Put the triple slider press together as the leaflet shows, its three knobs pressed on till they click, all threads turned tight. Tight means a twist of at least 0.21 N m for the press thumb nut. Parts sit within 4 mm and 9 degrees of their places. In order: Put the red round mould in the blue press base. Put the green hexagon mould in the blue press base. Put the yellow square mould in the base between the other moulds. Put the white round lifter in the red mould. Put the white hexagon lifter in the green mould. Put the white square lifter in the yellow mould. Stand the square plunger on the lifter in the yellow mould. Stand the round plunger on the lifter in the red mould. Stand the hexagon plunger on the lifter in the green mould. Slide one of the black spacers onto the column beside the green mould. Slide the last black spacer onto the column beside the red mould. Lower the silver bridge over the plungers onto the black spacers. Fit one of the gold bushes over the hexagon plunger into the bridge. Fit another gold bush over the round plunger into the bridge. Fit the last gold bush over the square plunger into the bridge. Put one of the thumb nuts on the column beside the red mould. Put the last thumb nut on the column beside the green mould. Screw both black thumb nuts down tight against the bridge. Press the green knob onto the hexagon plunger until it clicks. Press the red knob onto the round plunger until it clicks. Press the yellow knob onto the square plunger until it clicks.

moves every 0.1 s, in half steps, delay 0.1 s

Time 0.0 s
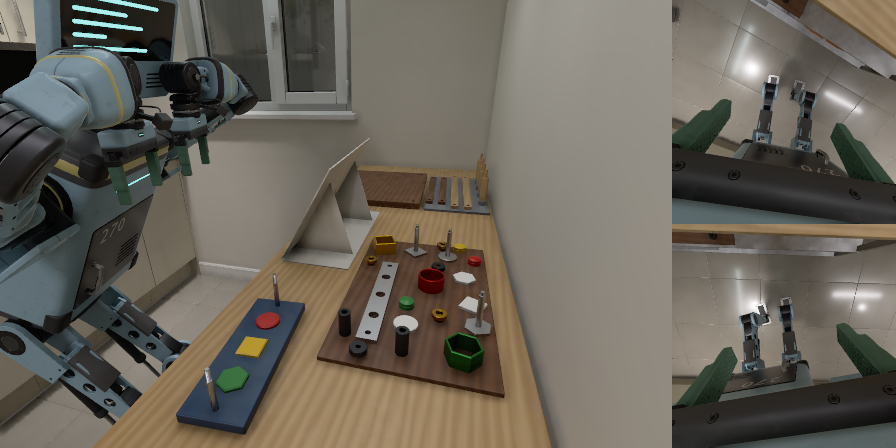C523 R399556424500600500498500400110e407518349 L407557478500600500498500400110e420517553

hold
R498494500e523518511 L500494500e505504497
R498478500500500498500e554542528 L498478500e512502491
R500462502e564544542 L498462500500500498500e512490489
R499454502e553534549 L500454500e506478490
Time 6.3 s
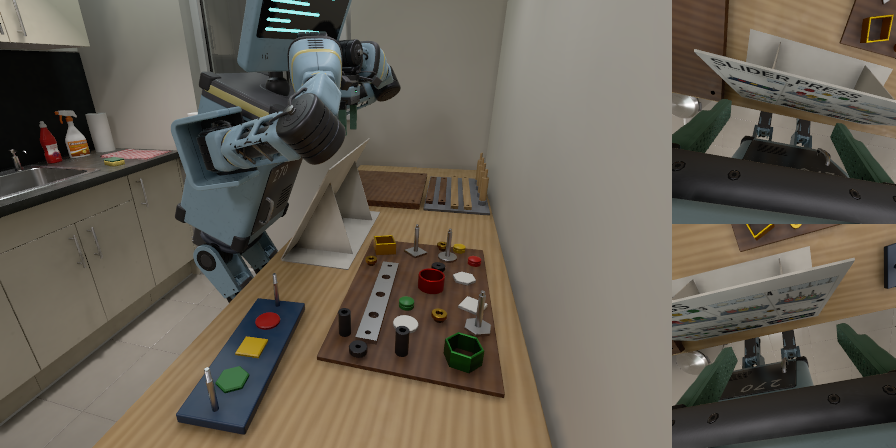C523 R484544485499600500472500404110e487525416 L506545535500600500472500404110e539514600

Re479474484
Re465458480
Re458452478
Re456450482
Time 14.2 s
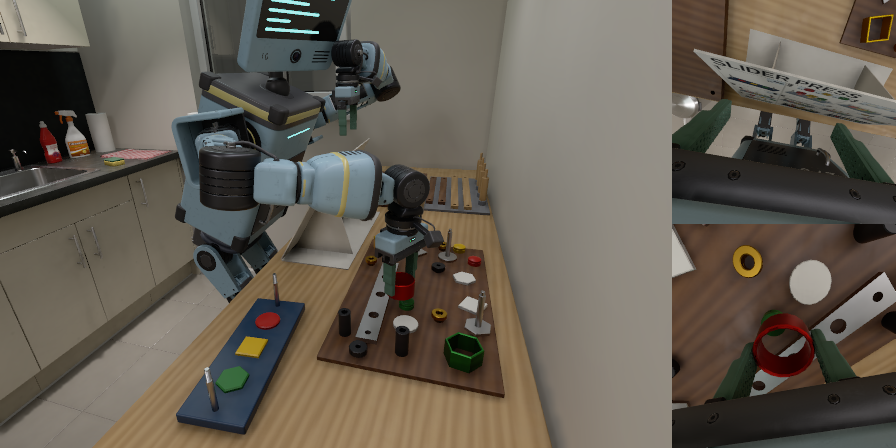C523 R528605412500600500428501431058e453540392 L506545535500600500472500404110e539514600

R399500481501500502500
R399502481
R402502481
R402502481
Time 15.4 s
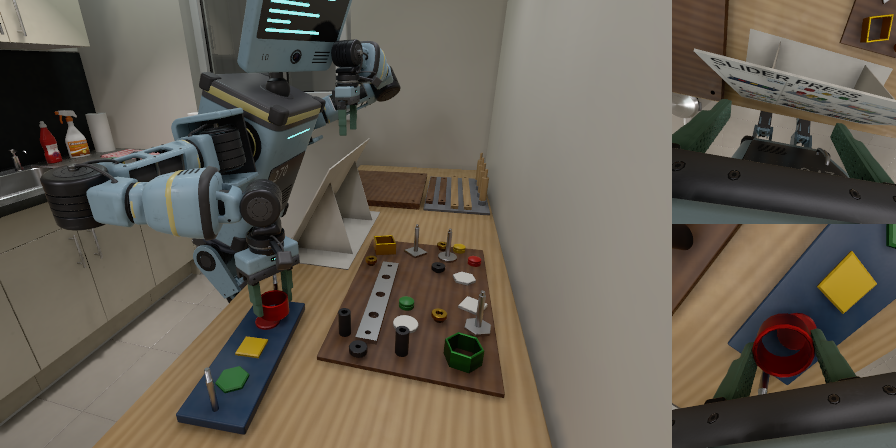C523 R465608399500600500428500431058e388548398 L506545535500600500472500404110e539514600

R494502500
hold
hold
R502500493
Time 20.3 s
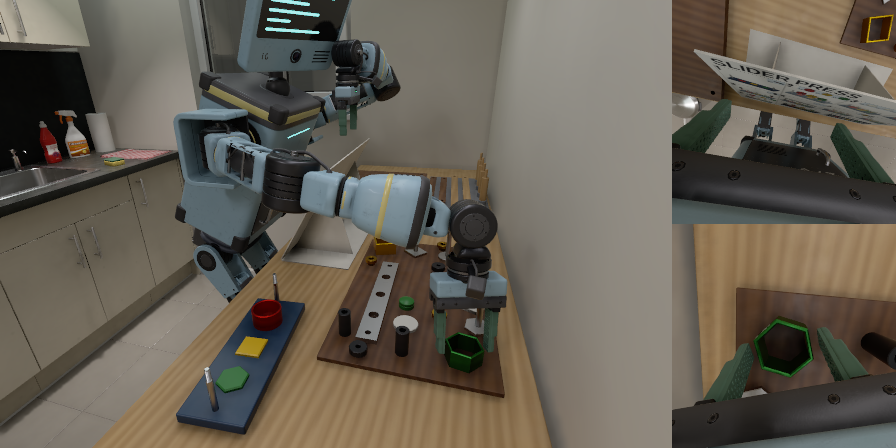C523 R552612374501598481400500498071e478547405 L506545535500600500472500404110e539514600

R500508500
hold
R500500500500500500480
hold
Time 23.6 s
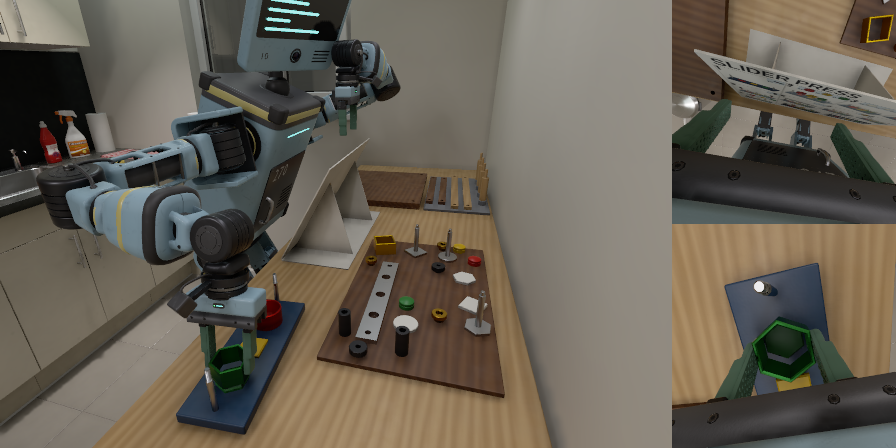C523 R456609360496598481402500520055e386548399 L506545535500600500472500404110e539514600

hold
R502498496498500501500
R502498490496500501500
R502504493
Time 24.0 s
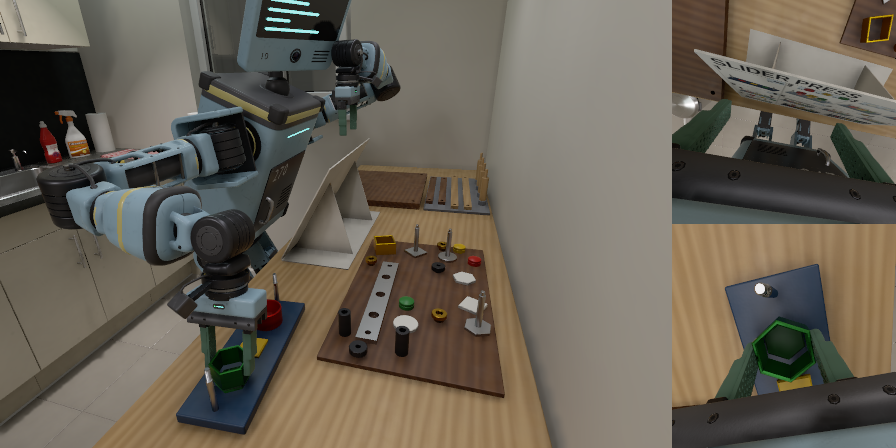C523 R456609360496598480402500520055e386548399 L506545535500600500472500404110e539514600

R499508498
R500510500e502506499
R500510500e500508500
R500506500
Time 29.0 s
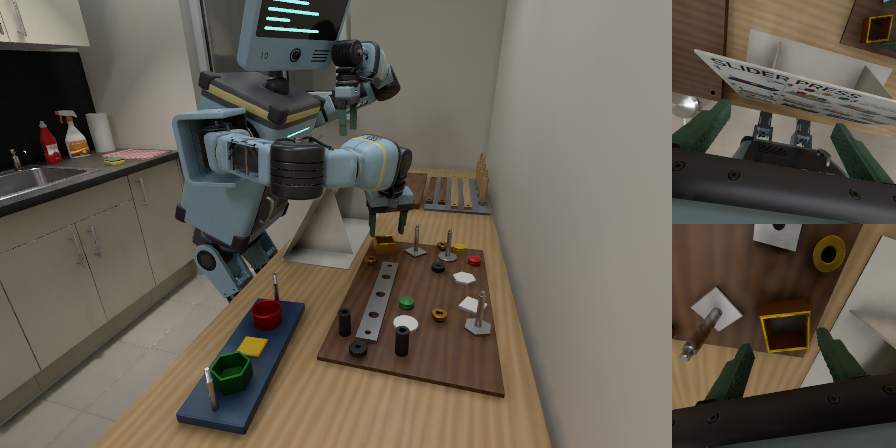C523 R530605478497598521401500485069e481541408 L506545535500600500472500404110e539513600

R494522505501516502500
R497526503500510500500
R498524501500506500500
R498522501500502500500
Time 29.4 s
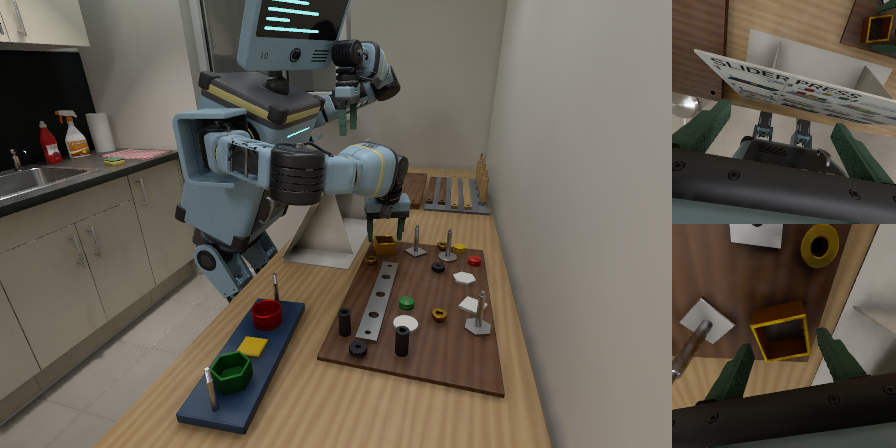C523 R529610479499598522400500495069e481544407 L506545535500600500472500404110e539513600

R500518500
R500514500
hold
hold
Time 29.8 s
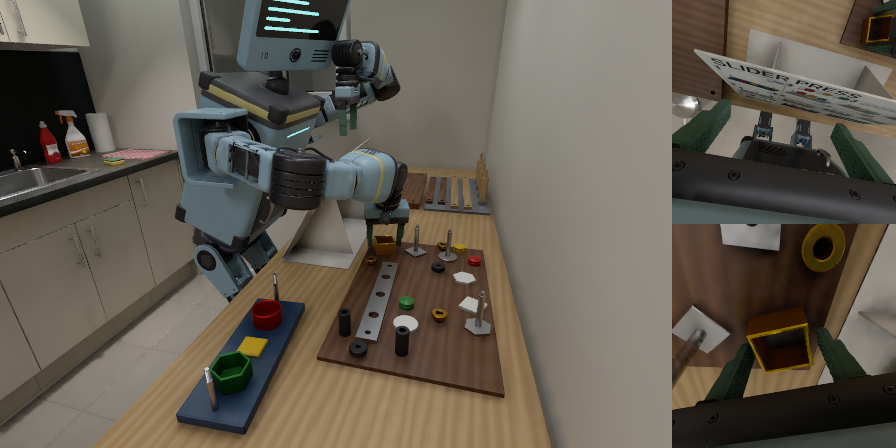C523 R529613479499598522400500496069e481546408 L506545535500600500472500404110e539513600

R500500500500500500480
hold
hold
hold
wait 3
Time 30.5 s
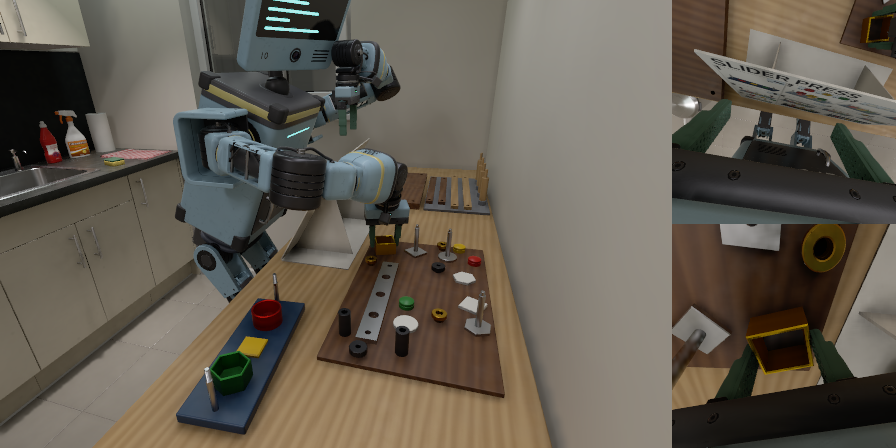C523 R529613479499598522400500496054e481546408 L506545535500600500472500404110e539513600

hold
hold
R500502500500500500495
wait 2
R500486500
R500468500
R503446500e497468497
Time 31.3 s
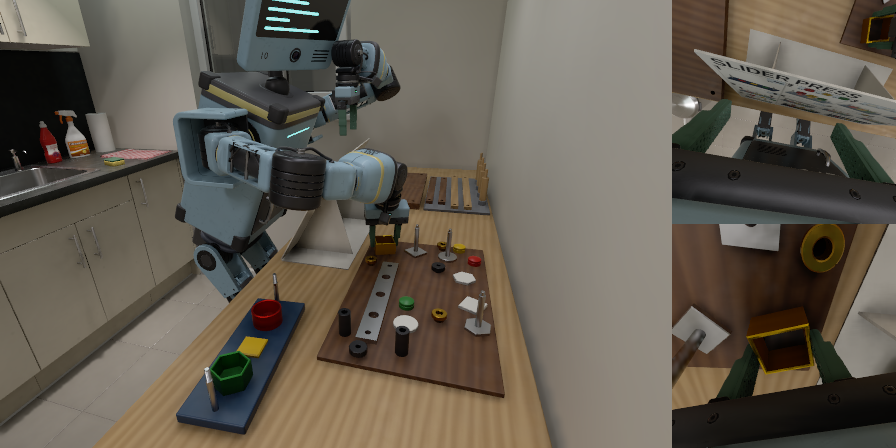C523 R529613479499598522400500496053e481546408 L506545535500600500472500404110e539513600

R500428497e496460495
R490416485e480456486
R477416470500502500500
R464432449500504500500
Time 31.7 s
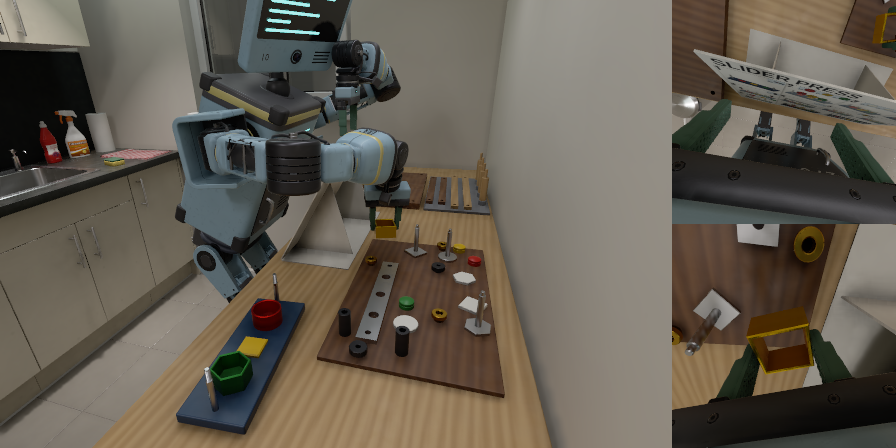C523 R528598477499598522400499495053e479538406 L506545535500600500472500404110e539514600

R449460431501504502500
R442472420501506502500
R440484417500506500500
R438492419500506500500
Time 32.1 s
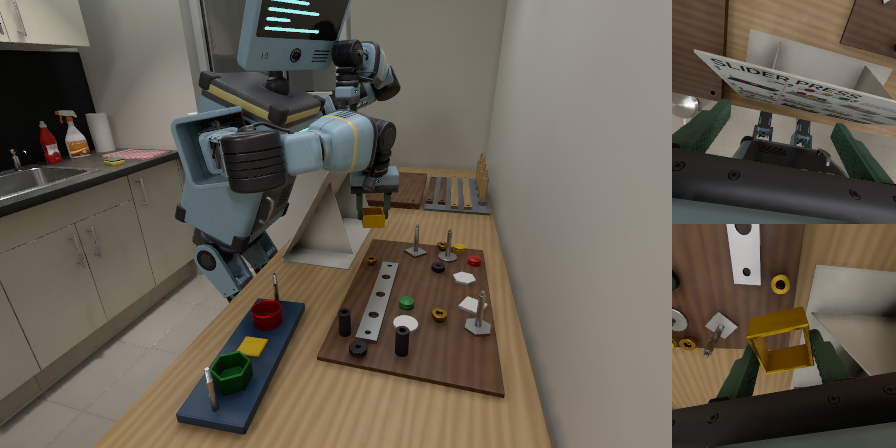C523 R518587463500598522400500499053e462535396 L506545535500600500472500404110e539514600

R438496416500506503500
R440500417500506503500
R440502417498506501500
R440504417498508501500
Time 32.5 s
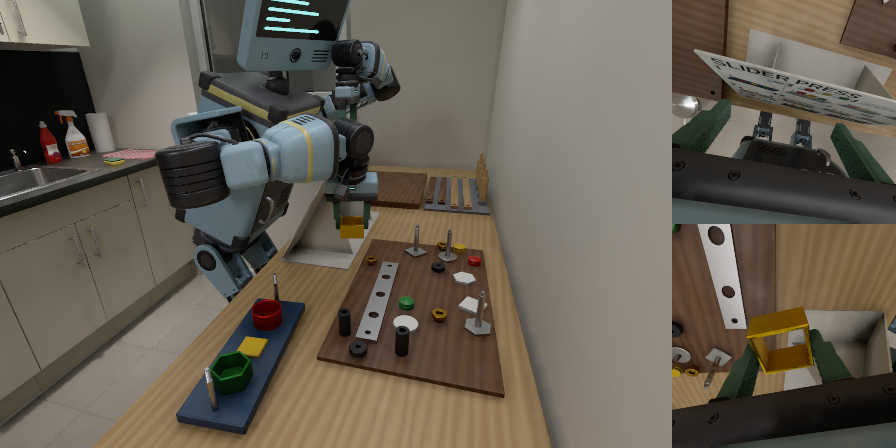C523 R505586444501597522400500504053e440538389 L506545535500600500472500404110e539513600

R438508416500508500500
R440510417500506500500
R440510415498506501500
R441512416498508501500
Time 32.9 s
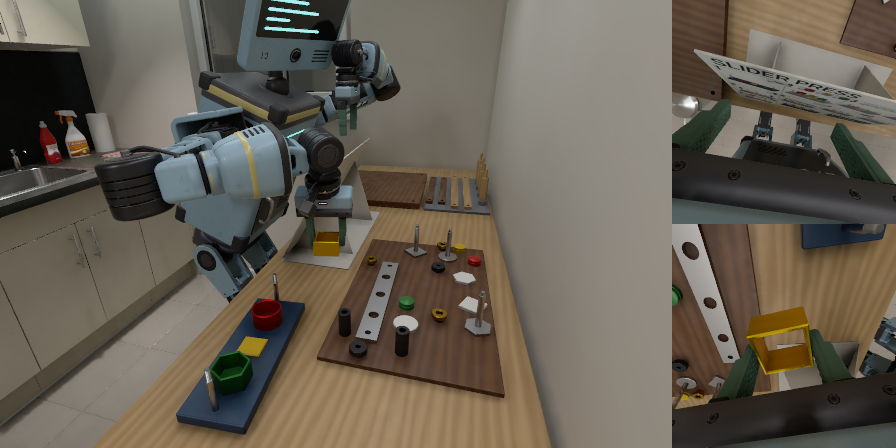C523 R491587426502598522400500509053e417542389 L506545535500600500472500404110e539513600

R440514417500508500500e421518518
R440514417500506500500e429522521 Le502504496
R441514419498506501500e440520522
R443516418498506501500
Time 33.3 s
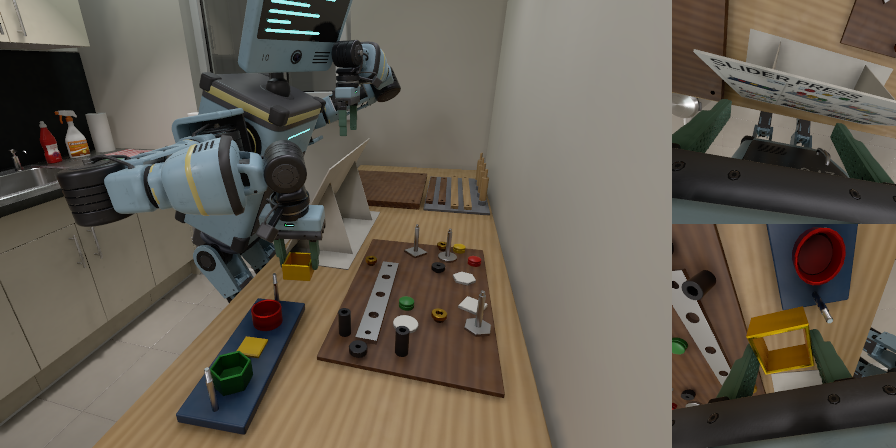C523 R478590407503598522401500514053e399546393 L506545535500600500472500404110e540514600

R440522417500506503500
R440520417500506500500
R444524422500504500500e465510517
R460542444498502501500
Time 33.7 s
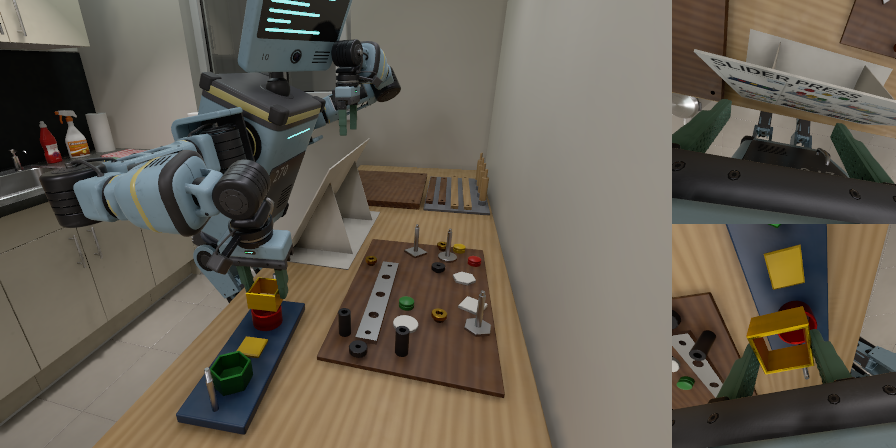C523 R465594389504597522402499519053e388547398 L506545535500600500472500404110e539514600

R480560470498502501500
R491558489
R499540498
R501520502
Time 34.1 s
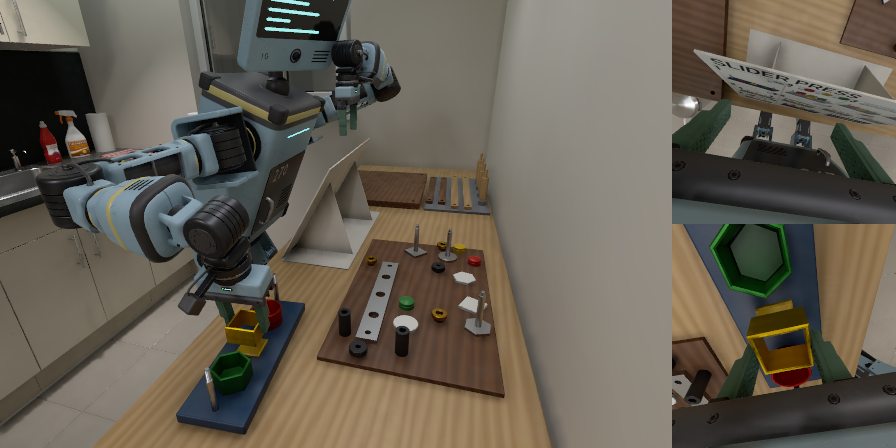C523 R459605380504598522402499521053e386548399 L506545534500600500472500404110e539514600

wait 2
R500500500
hold
R503500497499500498500
R506500495
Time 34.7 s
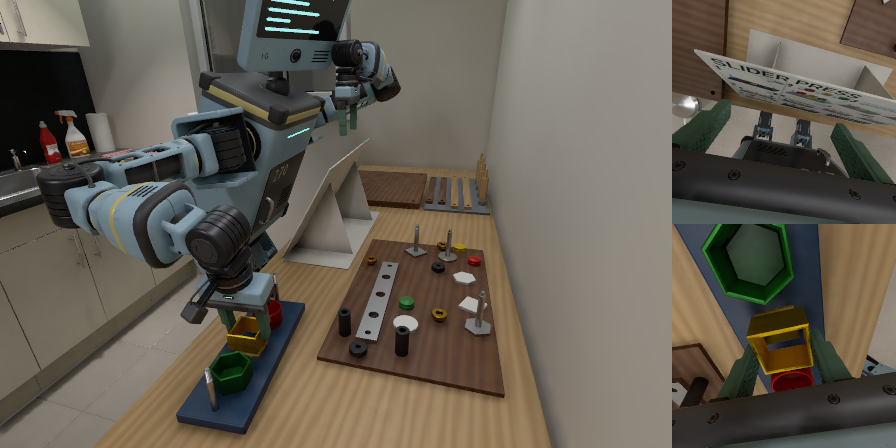C523 R459608380504598521402499521053e386548399 L506545535500600500472500404110e539514600

R505504496
R502510499
R500514500
R500514500
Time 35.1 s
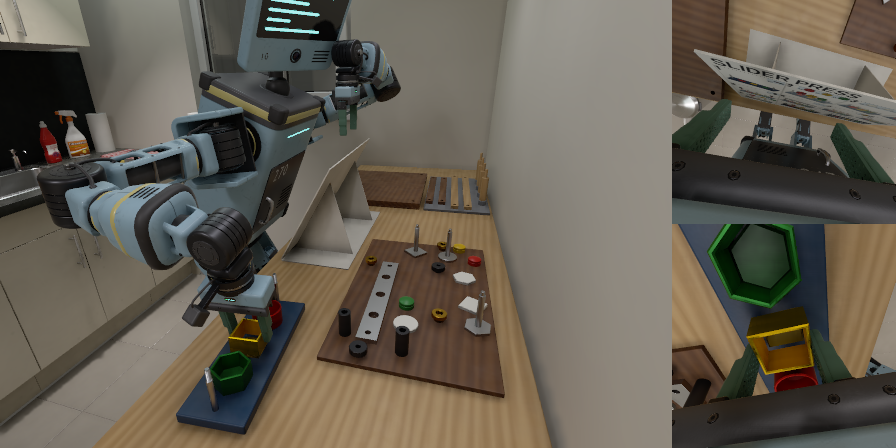C523 R460609380504598521402500521053e386548399 L506545535500600500472500404110e539514600

hold
hold
R500500500500498500517
hold
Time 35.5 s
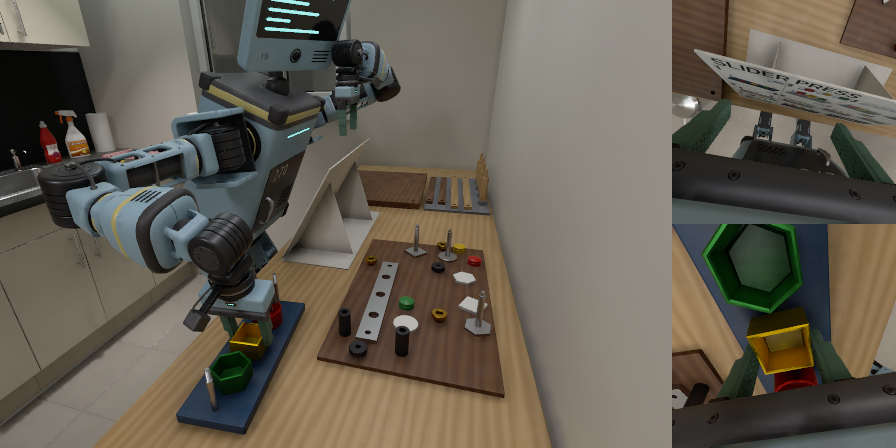C523 R460611380505598521402500521053e387548399 L506545535500600500472500404110e539514600

hold
hold
R498498501
R500484500e494508502
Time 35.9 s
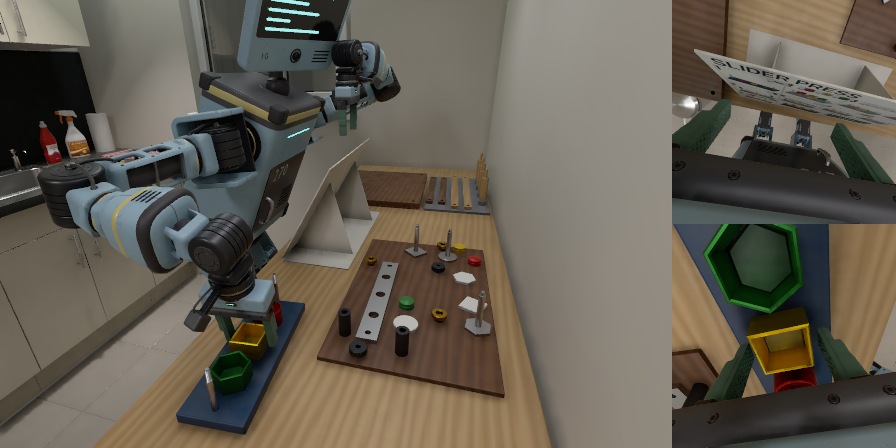C523 R460611380504598521402500520070e387548399 L506545535500600500472500404110e539514600

R503468500
R513448502
R529436507498498501494
R561452513496488501500
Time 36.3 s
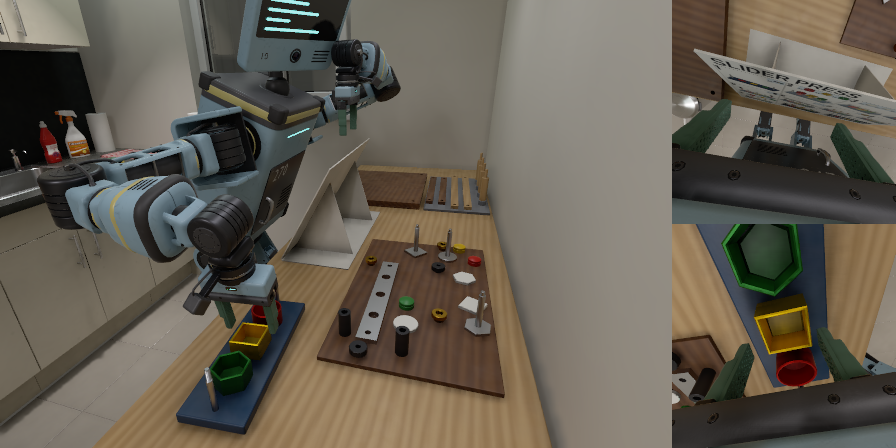C523 R462602380504598521402500520069e387548399 L506545535500600500472500404110e539514600

R589480521493478501500
R600498522493470501500
R599504520492466499500
R599506520490466498500
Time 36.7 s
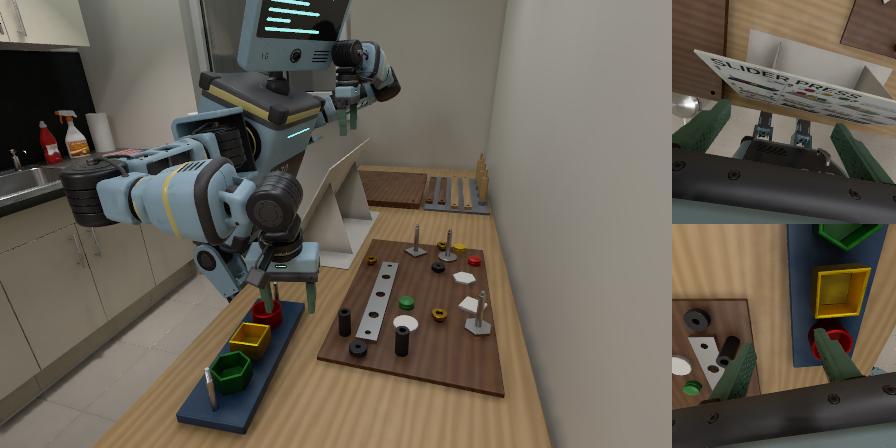C523 R481598385500599516400500502064e402545392 L506545535500600500472500404110e539514600

R599508520490466498500
R599508520490464498500
R596512520490464498500e594488496
R599514520490466498500e595486503
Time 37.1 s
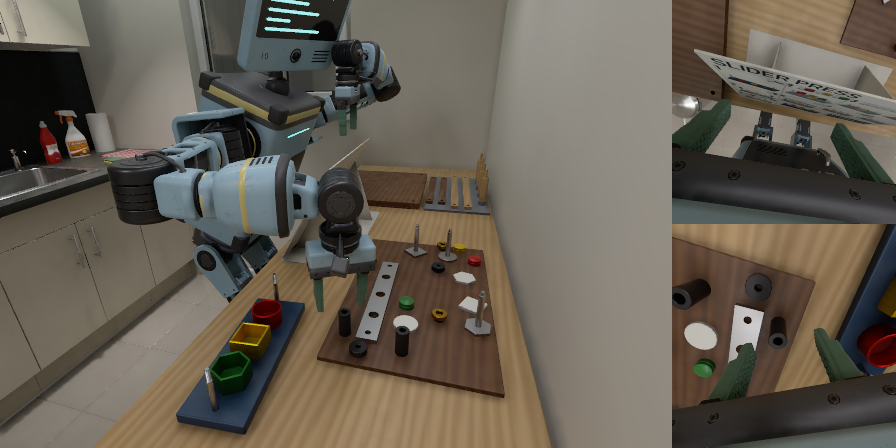C523 R503600390498600509403500475064e423543388 L506545535500600500472500404110e539514600

R598516519492466497500e597492509
R596522520492468497500
R589524518492474497500
R567520514495482497500
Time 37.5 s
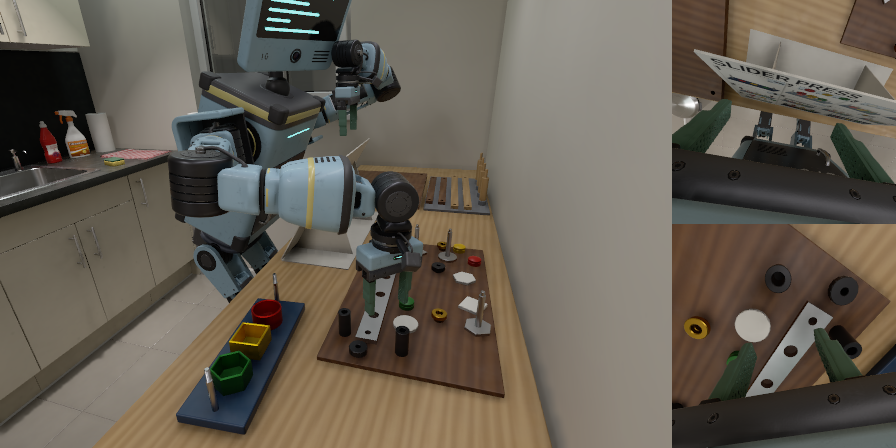C523 R524604394499600502413500452064e445541390 L506545535500600500472500404110e539514600

R538518507497490497500
R515510503
hold
hold
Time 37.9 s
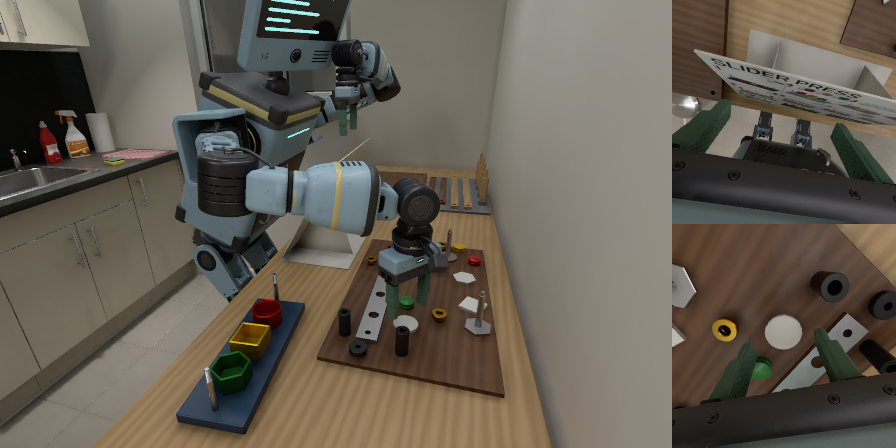C523 R532607396500600500416500446064e455542393 L506545535500600500472500404110e539514600

R500500500
R500502500
R500510503
R498518504
R498524504503500500500
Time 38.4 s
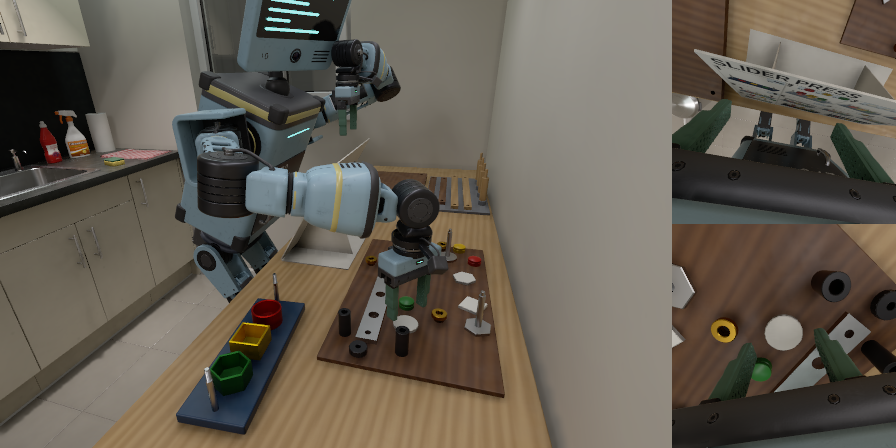C523 R532609397500600500416500446064e455543393 L506545535500600500472500404110e539514600

R500528503
R500526500500500500500
R500520500
R500516500
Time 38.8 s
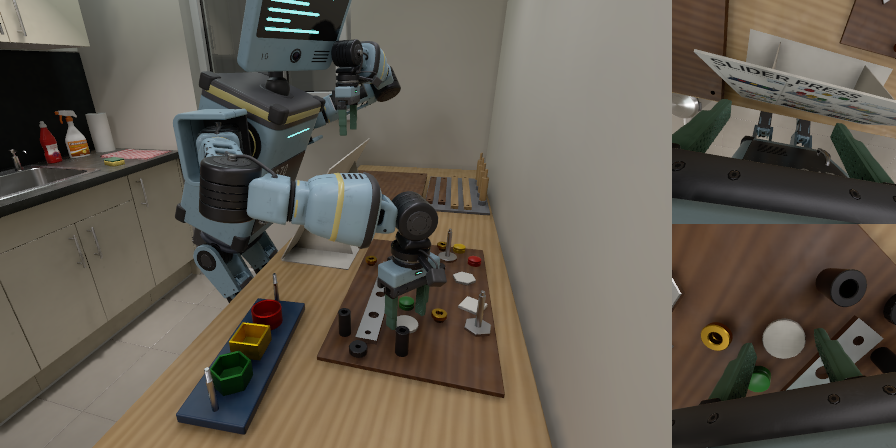C523 R532614397500600501416501446064e455545393 L506545535500600500472500404110e539514600

R500512500
R500506500
hold
R500500500500500500479
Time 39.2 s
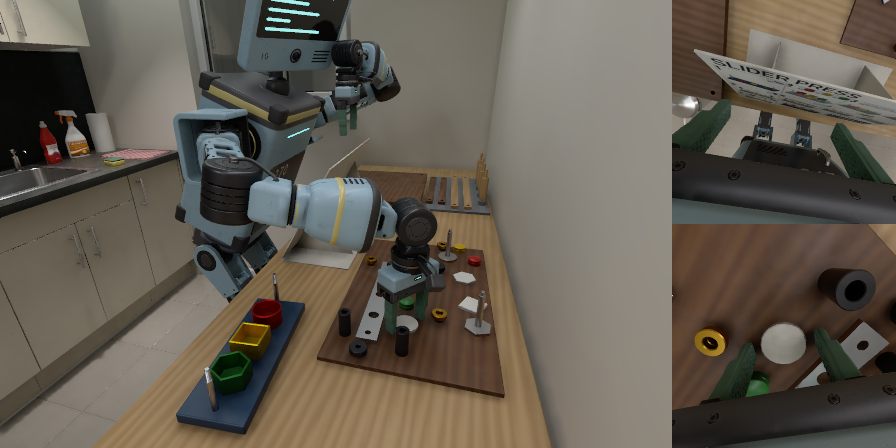C523 R532616397500600501416501446064e455546393 L506545535500600500472500404110e539514600

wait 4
R500502500500500500496
hold
hold
R500488500
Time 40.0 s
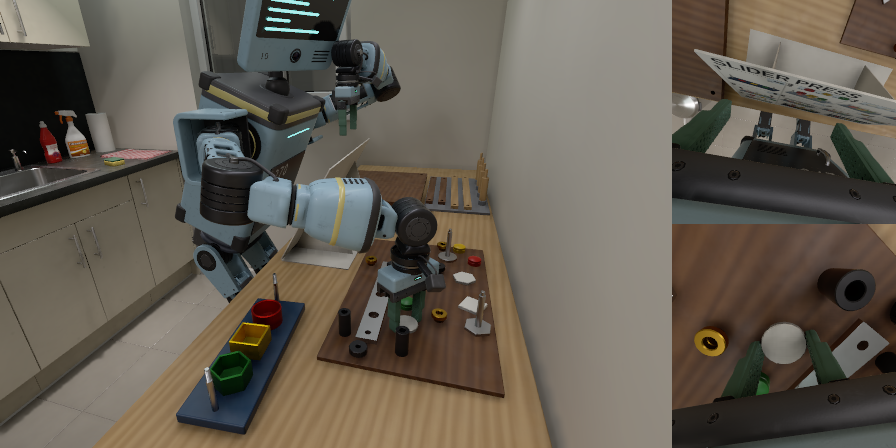C523 R532616397500600501416501446047e455546393 L506545535500600500472500404110e539514600

R496470501
R477452501
R450444500
R428448501e426478482
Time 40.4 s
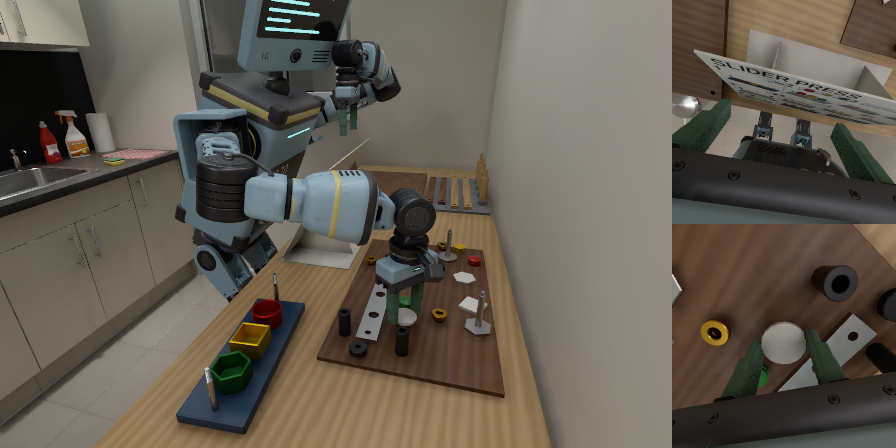C523 R530610397500600501416501446047e452544392 L506545535500600500472500404110e539514600

R413462503
R406472504
R406478504
R403482504
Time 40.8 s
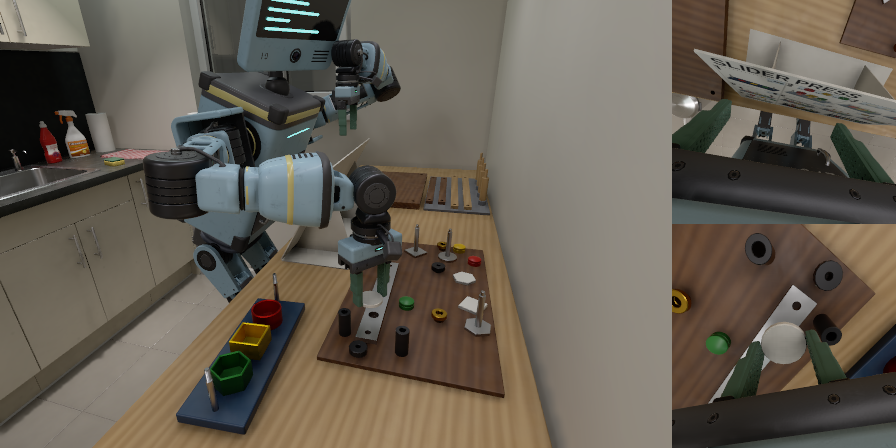C523 R511601397501600501416501446047e434541388 L506545535500600500472500404110e539514600

R402486502
R400490504503500500500
R400492504
R402496502e403518525
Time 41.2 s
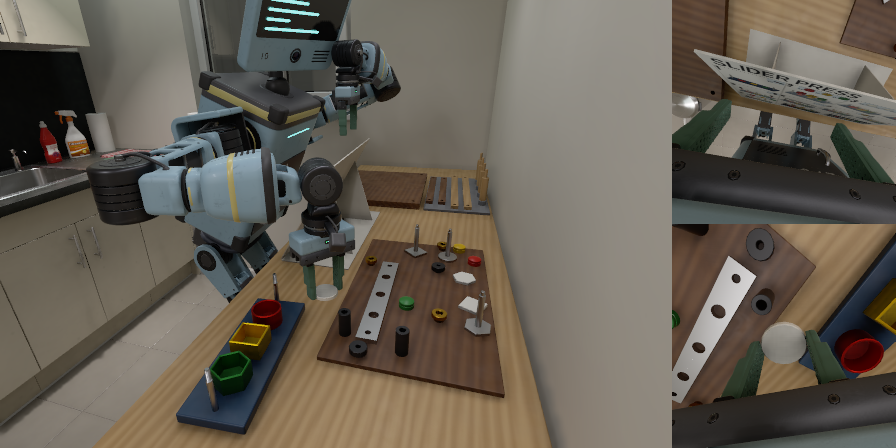C523 R490598398501600501416501446047e412543389 L506545535500600500472500404110e539514600

R405502503e405522531
R413510503e414522534
R426518503e428516536
R456528501
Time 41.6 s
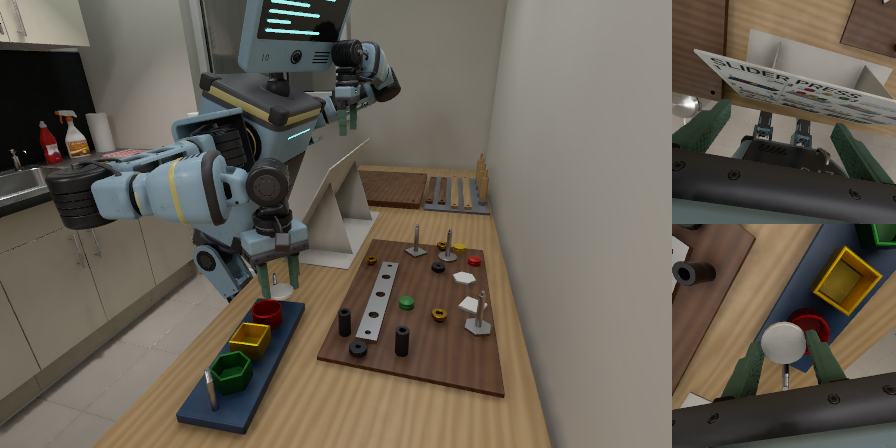C523 R469598398501600501416501446047e391548396 L506545535500600500472500404110e539514600

R487530500
R500520500
hold
hold
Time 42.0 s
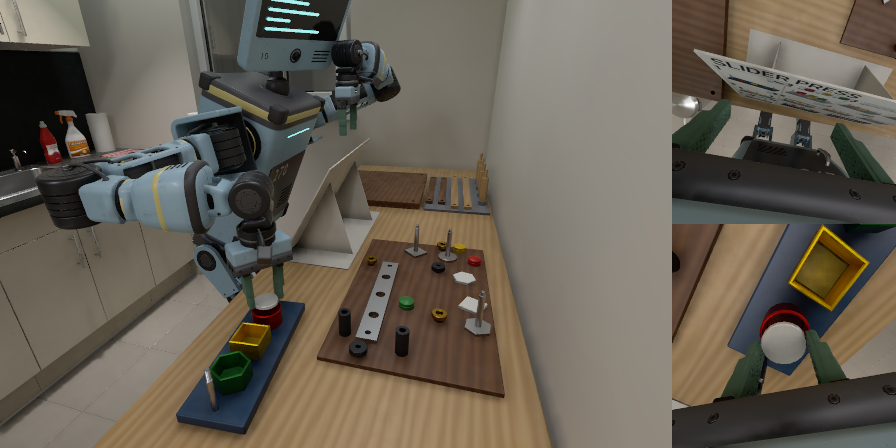C523 R463604398500600501416501446047e385549399 L506545535500600500472500404110e539514600

hold
R500500494
R501500492498500501500
R500504494
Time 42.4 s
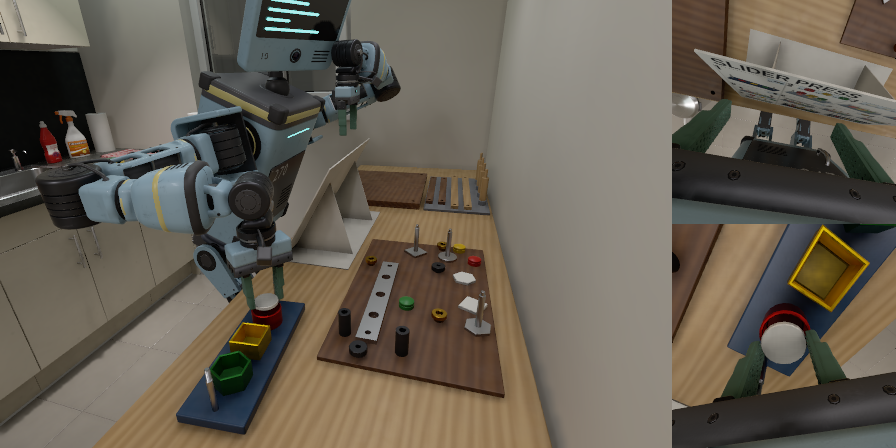C523 R463604398500600501416501446047e385548399 L506545535500600500472500404110e539514600

R499510498
R500514500
R500512500
hold
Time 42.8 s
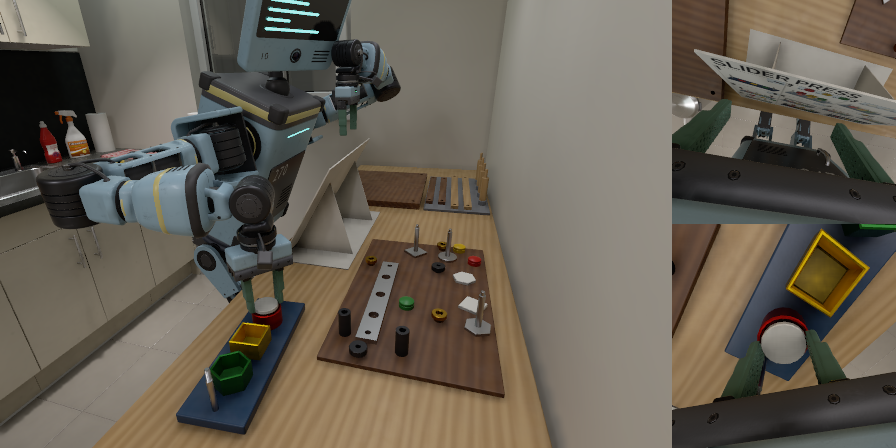C523 R463605397500600500416500446047e386548399 L506545535500600500472500404110e539514600

hold
hold
R500500500500500500510
R500500500500500500509
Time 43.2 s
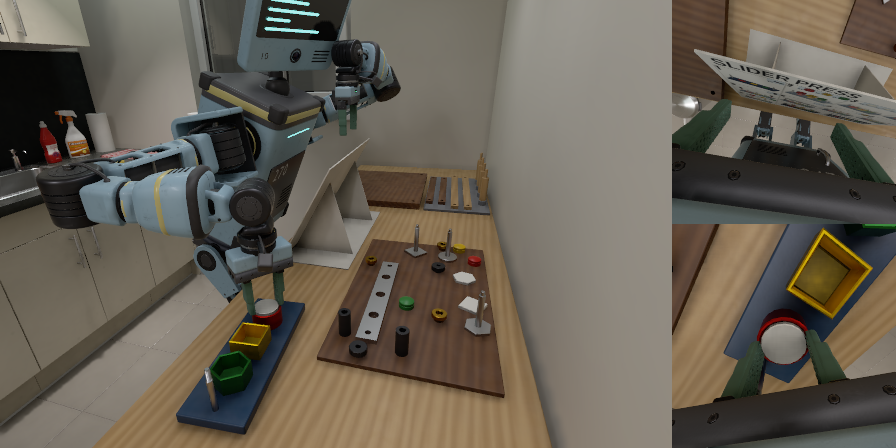C523 R463606397500600500416500446048e386548399 L506545535500600500472500404110e539514600

hold
hold
R504496502
R512486505
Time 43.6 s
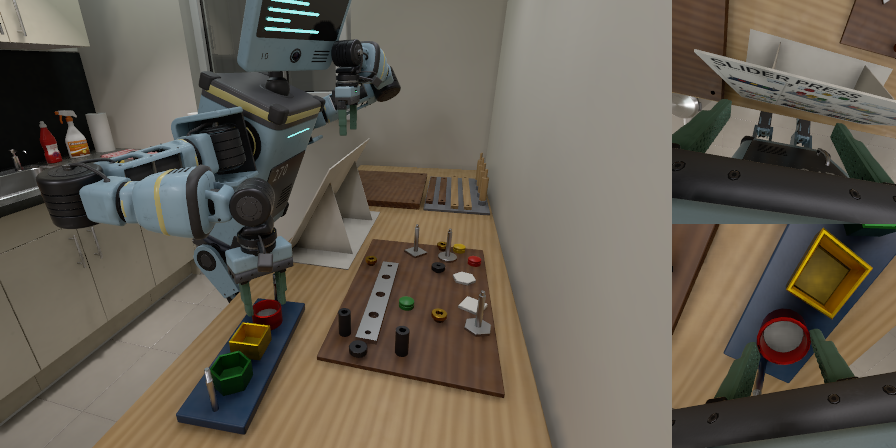C523 R463606397500600500416500446056e386548399 L506545535500600500472500404110e539514600

R534482513499502498506
R564484522499506498500
R586490529500508500500
R594494533500510500500
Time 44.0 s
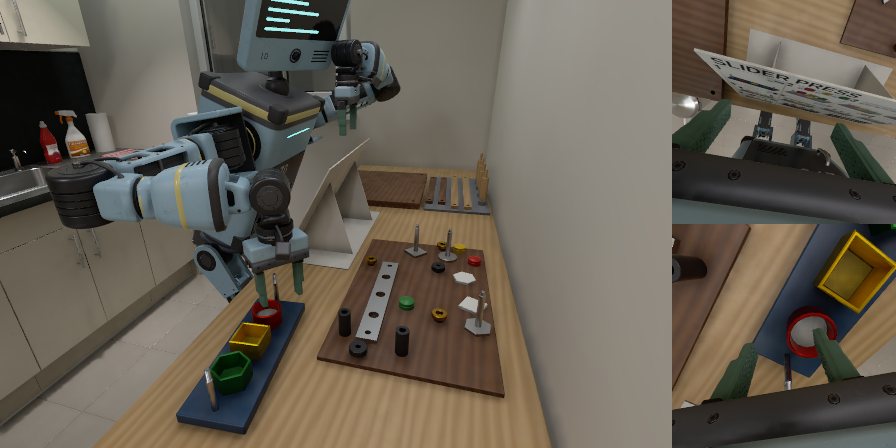C523 R473603401500600500414500449062e393547395 L506545535500600500472500404110e539514600

R594496533500514500500
R595498534500516500500
R595498534500516500500
R597500533500518500500e608480494
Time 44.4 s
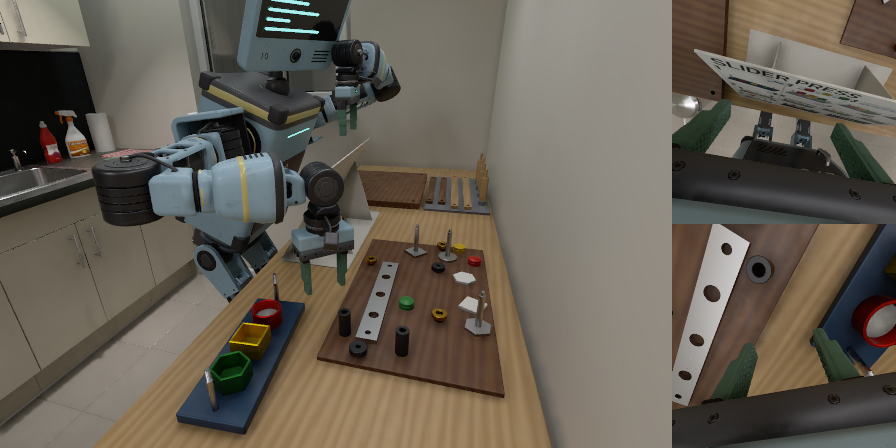C523 R494602409500600500409500458062e417543389 L506545535500600500472500404110e539514600

R597502533499518498500e605482502
R597500533499518498500
R595502534502516499500
R595502531500516497500
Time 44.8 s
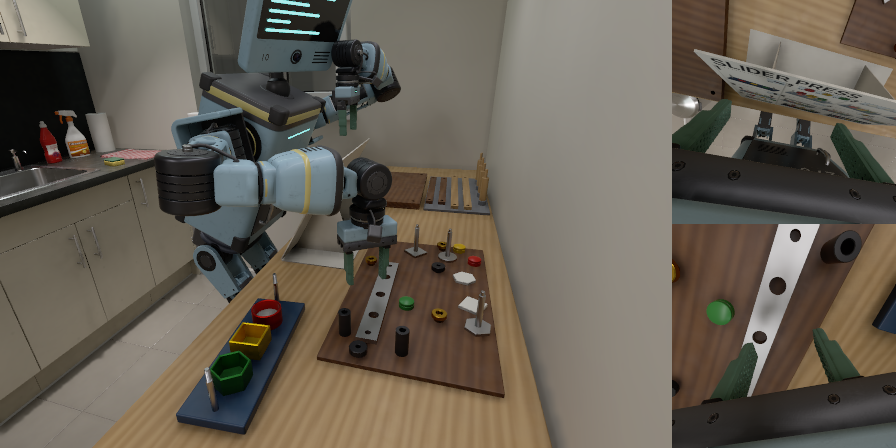C523 R516602416499600500404500471062e441540389 L506545535500600500472500404110e540514600

R594504533499518498500
R595504534499518498500
R597504533499516498500e593496544
R595504531499516498500e591494551
